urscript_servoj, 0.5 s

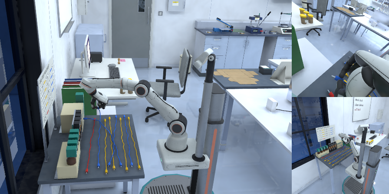R joints 21 42 56 -71 122 102, 622 -355 94, 18 -19 -97, -93 -34 -11, 0, tips 24 53 154, 26 80 156, 9 63 89, -14 59 80, -31 60 72. Torso joints 347. Base. Camera 560 1735 1109, -14 -91 -40, -99 13 4
servoj([0.3639, 0.7282, 0.9831, -1.2385, 2.1237, 1.7877])
rq_move(255)
set_thumb([0.024, 0.053, 0.154])
set_index([0.026, 0.080, 0.156])
set_middle([0.009, 0.063, 0.089])
set_ring([-0.014, 0.059, 0.080])
set_little([-0.031, 0.060, 0.072])
set_torso([0.347])
set_base([0.000, 0.000, 0.0000])

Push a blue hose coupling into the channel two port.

servoj([0.2804, 0.5498, 1.2009, -1.2591, 1.9290, 1.6724])
set_thumb([0.028, 0.074, 0.142])
set_index([0.031, 0.060, 0.143])
set_middle([0.009, 0.064, 0.089])
set_ring([-0.014, 0.060, 0.079])
set_base([0.000, 0.000, 0.0001])
